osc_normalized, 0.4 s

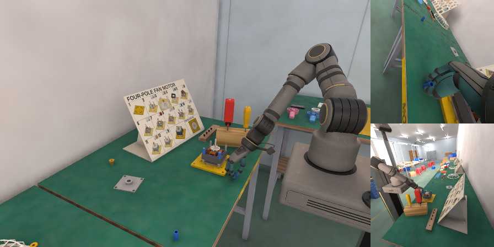R 351 28 20, 0 0 -100, 70 71 0, 7, tips 13 29 104, 20 49 105, 5 48 105. Base. Camera 144 818 577, 44 -81 -40, -88 -48 1

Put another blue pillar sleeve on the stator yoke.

[0.001, -0.033, 0.119, 0.000, -0.001, -0.042, 1.00, 0.000, 0.000, 0.000, 0.000, 0.000, 0.000, 0.000, 0.000, 0.000, 0.000, 0.000, 0.000]
